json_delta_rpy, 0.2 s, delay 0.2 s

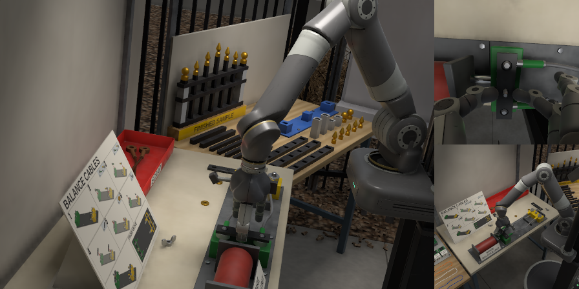R 452 263 924, -2 -3 -100, -10 -99 3, 23, tips 0 -26 159, 30 95 176, 0 20 161, -30 95 176. Camera 548 1756 1751, 0 -93 -38, -99 -5 13

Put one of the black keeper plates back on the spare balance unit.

{"arm": {"grip": 0.06, "thumb": {"thumb_x": 0.0, "thumb_y": -1.5, "thumb_z": 1.1}, "middle": {"middle_x": 0.0, "middle_y": 2.5, "middle_z": 2.5}}}
